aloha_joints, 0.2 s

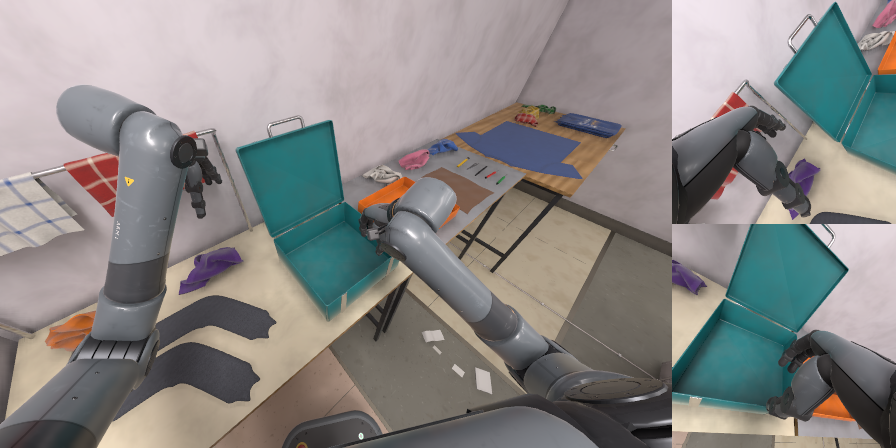R joints 12 36 -20 140 24 -98 35, 482 -170 253, 0 0 -100, 99 17 0, 49, tips 17 14 123, 27 79 125, 6 80 125, -16 80 121. L joints 39 23 -8 119 22 -116 29, 576 199 375, -1 0 -100, -100 0 1, 96, tips 17 13 122, 29 -106 123, 6 -107 125, -18 -107 121. Torso joints 725. Base. Head -10 45. Camera 137 -14 682, 69 -12 -71, -17 -98 0
[0.686, 0.407, -0.145, 2.078, 0.382, -2.016, 0.507, 1.00, 0.017, 0.013, 0.122, 0.029, -0.106, 0.123, 0.006, -0.107, 0.125, -0.018, -0.107, 0.121, 0.207, 0.621, -0.347, 2.440, 0.414, -1.707, 0.614, 0.51, 0.017, 0.014, 0.123, 0.027, 0.079, 0.125, 0.006, 0.080, 0.125, -0.016, 0.080, 0.121, 0.725, 0.000, 0.000, 0.000, -0.174, 0.786]

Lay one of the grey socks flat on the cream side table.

[0.688, 0.408, -0.146, 2.061, 0.382, -2.003, 0.503, 1.00, 0.017, 0.013, 0.122, 0.029, -0.106, 0.123, 0.006, -0.107, 0.125, -0.018, -0.107, 0.121, 0.216, 0.619, -0.350, 2.423, 0.417, -1.703, 0.611, 0.52, 0.017, 0.014, 0.123, 0.026, 0.079, 0.125, 0.006, 0.080, 0.125, -0.015, 0.079, 0.121, 0.725, 0.000, 0.000, 0.112, -0.173, 0.786]
